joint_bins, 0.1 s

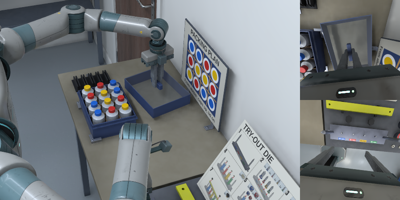R joints 113 66 -107 136 100 -86 69, 417 -314 216, 0 0 -100, 0 -100 0, 128. L joints 78 44 -81 77 -98 89 -44, 703 357 87, 0 0 -100, 97 24 0, 16. Torso joints 766. Base. Camera 210 -1056 1228, 24 73 -64, 95 -30 1

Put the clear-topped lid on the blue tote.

128 128 128 128 128 128 128 255 134 128 130 128 131 135 128 18 128 128 128 128
